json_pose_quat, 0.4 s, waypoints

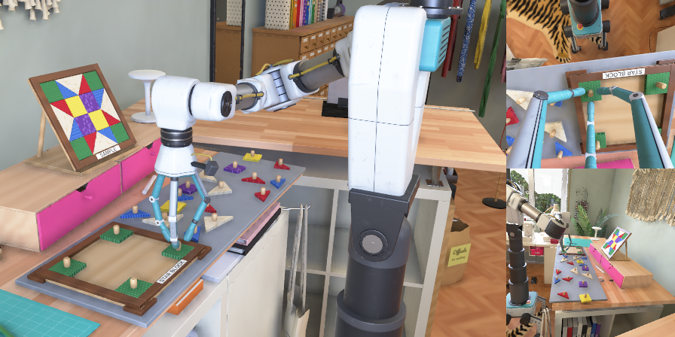R 412 -18 50, 0 1 -100, 59 80 0, 26, tips 0 -20 199, 17 10 200, -17 10 200. Base. Camera -98 801 572, 37 -86 -36, -91 -41 4
{"arm": {"position": [0.412, -0.018, 0.050], "rotation": [0.001, -0.312, -0.950, -0.003], "gripper": 0.026, "thumb": [0.000, -0.020, 0.199], "index": [0.017, 0.010, 0.200], "middle": [-0.017, 0.010, 0.200]}, "base": [0.000, 0.000, 0.000]}

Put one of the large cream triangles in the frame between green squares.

{"arm": {"position": [0.451, -0.061, 0.076], "rotation": [0.001, -0.291, -0.957, 0.000], "thumb": [0.000, -0.019, 0.199], "index": [0.017, 0.010, 0.199]}}
